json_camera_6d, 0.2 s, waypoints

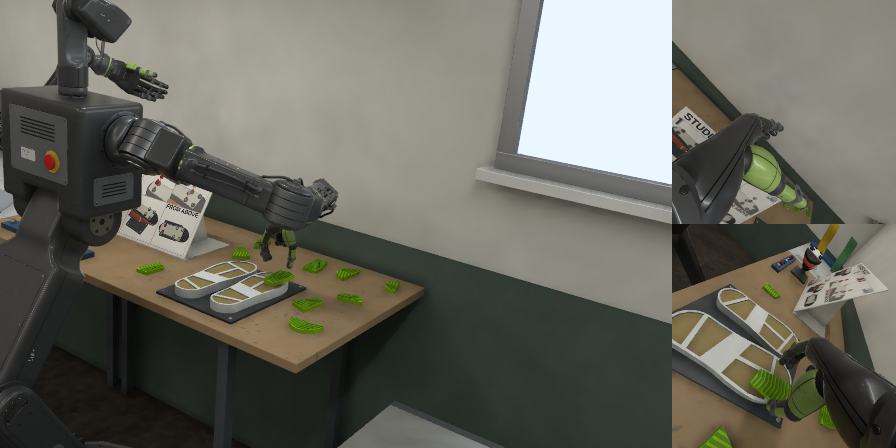R -148 92 1841, -9 95 31, -84 -24 49, 55, tips 15 12 125, 24 81 125, 7 82 125, -10 40 66, -21 39 59. L -521 -419 2107, 96 28 -7, -3 -14 -99, 96, tips 15 12 123, 21 -106 124, 4 -106 125, -13 -107 122, -28 -104 102. Base. Camera 1545, 9 -95 -30
{"right": {"position": [-0.148, 0.092, 1.841], "rotation": [-0.542, 0.215, -0.812, -0.835, -0.243, 0.493], "gripper": 0.055, "thumb": [0.015, 0.012, 0.125], "index": [0.024, 0.081, 0.125], "middle": [0.007, 0.082, 0.125], "ring": [-0.010, 0.040, 0.066], "little": [-0.021, 0.039, 0.059]}, "left": {"position": [-0.521, -0.419, 2.107], "rotation": [0.288, -0.949, 0.127, -0.028, -0.141, -0.990], "gripper": 0.096, "thumb": [0.015, 0.012, 0.123], "index": [0.021, -0.106, 0.124], "middle": [0.004, -0.106, 0.125], "ring": [-0.013, -0.107, 0.122], "little": [-0.028, -0.104, 0.102]}, "base": [0.000, 0.000, 0.000]}

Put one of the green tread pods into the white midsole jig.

{"right": {"position": [-0.143, 0.087, 1.846], "rotation": [-0.548, 0.211, -0.809, -0.832, -0.239, 0.501], "gripper": 0.056, "thumb": [0.015, 0.011, 0.125], "index": [0.024, 0.082, 0.125], "middle": [0.007, 0.082, 0.125], "ring": [-0.010, 0.040, 0.066], "little": [-0.021, 0.039, 0.059]}, "left": {"position": [-0.521, -0.419, 2.106], "rotation": [0.288, -0.949, 0.126, -0.028, -0.140, -0.990], "gripper": 0.096, "thumb": [0.015, 0.012, 0.123], "index": [0.021, -0.106, 0.124], "middle": [0.004, -0.106, 0.125], "ring": [-0.013, -0.107, 0.122], "little": [-0.028, -0.104, 0.102]}, "base": [0.000, 0.000, 0.000]}
